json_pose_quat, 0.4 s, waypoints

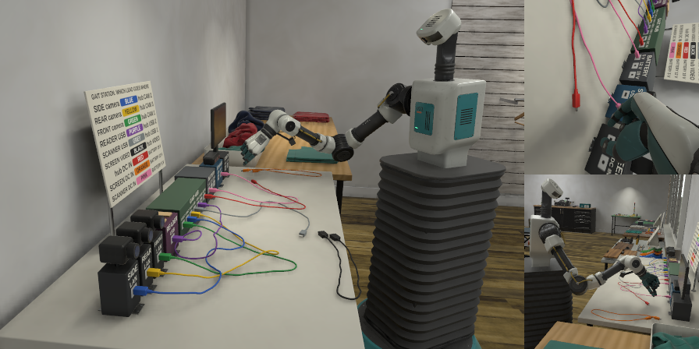R 565 -479 885, 29 -57 -77, 75 63 -19, 10, tips 15 29 124, 16 65 125, 6 43 74, -10 40 66, -21 39 59. Base. Camera 1192 1078 1325, -39 -88 -28, -92 40 2
{"arm": {"position": [0.565, -0.479, 0.885], "rotation": [0.260, 0.370, 0.865, -0.219], "gripper": 0.010, "thumb": [0.015, 0.029, 0.124], "index": [0.016, 0.065, 0.125], "middle": [0.006, 0.043, 0.074], "ring": [-0.010, 0.040, 0.066], "little": [-0.021, 0.039, 0.059]}, "base": [0.000, 0.000, 0.000]}

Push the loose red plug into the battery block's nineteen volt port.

{"arm": {"position": [0.555, -0.442, 0.866], "rotation": [0.263, 0.555, 0.753, -0.236], "gripper": 0.009, "index": [0.015, 0.064, 0.125], "middle": [0.006, 0.044, 0.074], "little": [-0.022, 0.039, 0.059]}}
